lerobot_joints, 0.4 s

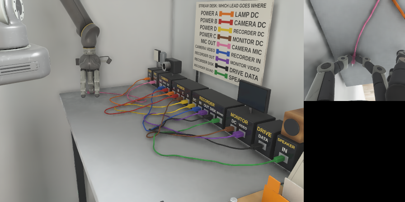R joints -54 51 -23 106 -133 -37 -42, 483 306 884, -2 1 -100, -53 -85 0, 7, tips 0 -18 175, 30 120 161, 0 12 177, -30 120 161. Torso joints 879. Base. Camera -112 -824 1267, 62 71 -34, 75 -66 0
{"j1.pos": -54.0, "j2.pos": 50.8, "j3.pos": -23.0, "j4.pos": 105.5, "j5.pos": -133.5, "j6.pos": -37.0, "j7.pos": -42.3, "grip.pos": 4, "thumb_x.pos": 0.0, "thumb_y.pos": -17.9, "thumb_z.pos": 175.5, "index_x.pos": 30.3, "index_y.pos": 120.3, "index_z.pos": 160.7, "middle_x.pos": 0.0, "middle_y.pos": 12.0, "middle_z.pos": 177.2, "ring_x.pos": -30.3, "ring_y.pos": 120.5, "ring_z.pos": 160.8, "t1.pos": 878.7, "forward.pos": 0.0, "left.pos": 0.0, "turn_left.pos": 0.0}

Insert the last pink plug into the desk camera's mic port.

{"j1.pos": -54.9, "j2.pos": 49.5, "j3.pos": -24.1, "j4.pos": 105.8, "j5.pos": -134.0, "j6.pos": -39.2, "j7.pos": -40.7, "grip.pos": 0, "thumb_x.pos": 0.0, "thumb_y.pos": -5.4, "thumb_z.pos": 170.6, "index_x.pos": 30.3, "index_y.pos": 108.4, "index_z.pos": 169.2, "middle_x.pos": 0.0, "middle_y.pos": -6.0, "middle_z.pos": 168.9, "ring_x.pos": -30.3, "ring_y.pos": 108.0, "ring_z.pos": 169.7, "t1.pos": 878.7, "forward.pos": 0.0, "left.pos": 0.0, "turn_left.pos": 0.0}
